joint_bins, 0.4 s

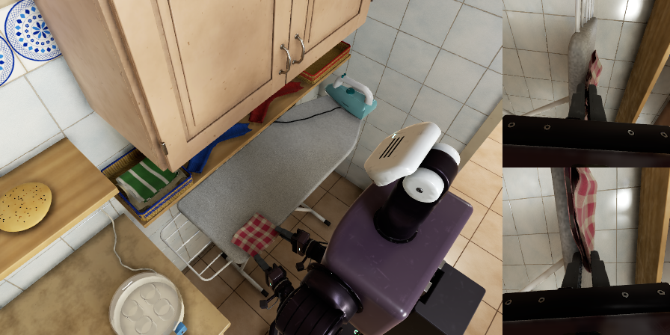R joints -11 16 -62 65 61 20 -54, 380 -96 892, 98 14 -10, 10 2 99, 12. L joints -6 10 -73 56 68 16 -50, 367 39 885, 98 -17 -11, 10 -2 99, 4. Torso joints 944. Base. Camera 41 399 2140, 40 -42 -81, -74 -68 -2

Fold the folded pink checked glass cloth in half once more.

129 123 130 118 128 133 132 0 128 128 128 128 128 128 128 1 128 128 128 128
